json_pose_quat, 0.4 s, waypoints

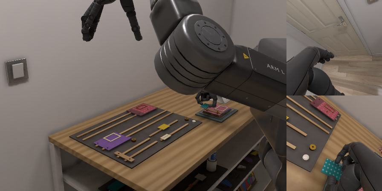R 144 -613 73, 3 8 -100, 81 -58 -2, 19, tips 17 23 107, 17 69 107, 6 45 64, -10 42 57, -22 41 52. L 465 82 531, 0 0 -100, -100 0 0, 96, tips 15 12 123, 21 -106 124, 4 -106 125, -13 -107 122, -28 -104 102. Base. Camera 331 787 646, 8 -93 -35, -100 -9 0
{"right": {"position": [0.144, -0.613, 0.073], "rotation": [0.027, -0.889, -0.456, -0.030], "gripper": 0.019, "thumb": [0.017, 0.023, 0.107], "index": [0.017, 0.069, 0.107], "middle": [0.006, 0.045, 0.064], "ring": [-0.010, 0.042, 0.057], "little": [-0.022, 0.041, 0.052]}, "left": {"position": [0.465, 0.082, 0.531], "rotation": [0.001, 0.707, -0.707, 0.000], "gripper": 0.096, "thumb": [0.015, 0.012, 0.123], "index": [0.021, -0.106, 0.124], "middle": [0.004, -0.106, 0.125], "ring": [-0.013, -0.107, 0.122], "little": [-0.028, -0.104, 0.102]}, "base": [0.000, 0.000, 0.000]}

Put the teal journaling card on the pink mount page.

{"right": {"position": [0.068, -0.685, 0.060], "rotation": [0.045, -0.890, -0.452, -0.046], "gripper": 0.003, "thumb": [0.017, 0.027, 0.106], "index": [0.018, 0.065, 0.106], "ring": [-0.011, 0.042, 0.057], "little": [-0.021, 0.041, 0.053]}}
